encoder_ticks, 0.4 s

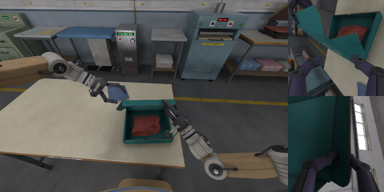R joints 44 32 -110 99 66 -2 33, 447 -70 279, 76 60 24, -30 -1 95, 0, tips 0 -5 144, 0 11 146. L joints 92 39 -105 74 -39 39 67, 493 160 260, 4 -75 -66, -26 63 -73, 62, tips 0 40 146, 0 -39 147. Torso joints 605. Base. Camera 98 5 677, 70 4 -71, 6 -100 0
2545,2417,796,3174,2804,2025,2419,0,0,-5,144,0,11,146,3090,2491,856,2890,1599,2497,2810,62,0,40,146,0,-39,147,605,0,0,2048

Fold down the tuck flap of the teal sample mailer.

2557,2416,805,3165,2793,2025,2430,0,0,12,135,0,-27,120,3096,2463,846,2830,1585,2541,2811,62,0,40,146,0,-38,146,605,0,0,2048
